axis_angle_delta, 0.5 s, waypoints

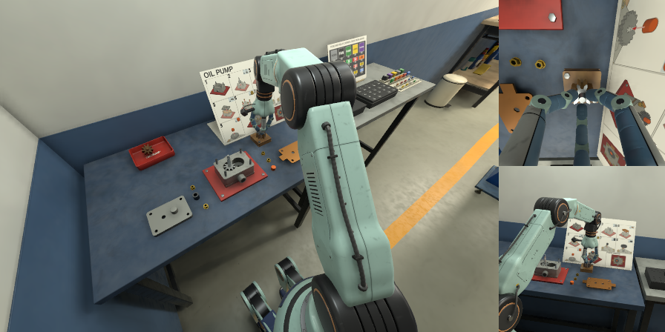R 551 -224 61, 1 1 -100, 87 -50 0, 16, tips 0 -15 147, 13 8 147, -15 8 147. Camera 46 168 554, 55 -36 -76, -55 -84 0

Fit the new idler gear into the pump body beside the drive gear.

position: -0.1 0.0 -0.3; rotation: -0.59 0.11 0.80 0.2; gripper: 0.0; thumb: 0.0 0.4 -0.1; index: -0.4 -0.2 -0.1; middle: 0.8 -0.5 0.0
